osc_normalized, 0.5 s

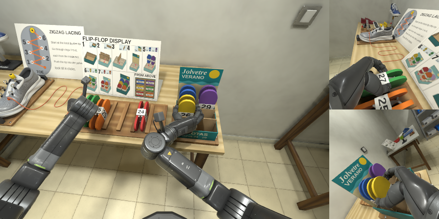R 493 -88 1001, 97 -12 -19, -11 -99 3, 64, tips 15 8 124, 23 86 126, 6 87 125, -10 43 56, -22 42 51. L 579 365 931, 65 -7 -75, -11 -99 0, 34, tips 16 -23 124, 24 -72 125, 6 -72 125, -10 -40 63, -21 -39 57. Base. Head 0 48. Camera 71 2 1463, 67 0 -75, 0 -100 0

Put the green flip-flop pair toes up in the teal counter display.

[0.000, 0.001, -0.023, 0.000, 0.000, 0.000, -0.02, 0.000, 0.000, 0.000, 0.000, 0.000, 0.000, 0.000, 0.000, 0.000, 0.000, 0.000, 0.000, 0.000, 0.000, 0.000, 0.000, 0.000, 0.000, 0.000, 0.000, 0.000, 0.61, 0.000, -0.011, 0.002, -0.002, 0.015, -0.002, -0.005, 0.015, 0.002, 0.001, -0.006, -0.034, -0.006, -0.009, -0.027, 0.000, 0.000, 0.000, 0.000, 0.000]
